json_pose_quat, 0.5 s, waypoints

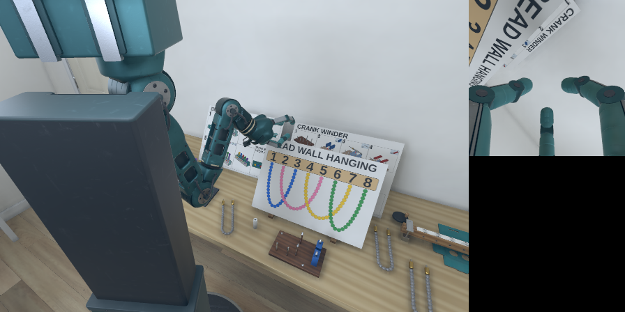R 378 -340 354, 59 -78 -20, 45 11 89, 43, tips 0 -30 153, 26 15 152, -26 15 153. Base. Camera -383 -235 738, 83 9 -56, 9 -100 -3
{"arm": {"position": [0.378, -0.340, 0.354], "rotation": [0.629, 0.665, 0.398, 0.065], "gripper": 0.043, "thumb": [0.000, -0.030, 0.153], "index": [0.026, 0.015, 0.152], "middle": [-0.026, 0.015, 0.153]}, "base": [0.000, 0.000, 0.000]}

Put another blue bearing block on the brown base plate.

{"arm": {"position": [0.452, -0.199, 0.317], "rotation": [0.537, 0.765, 0.215, 0.282], "index": [0.026, 0.015, 0.153], "middle": [-0.026, 0.014, 0.153]}, "base": [0.000, 0.000, 0.001]}
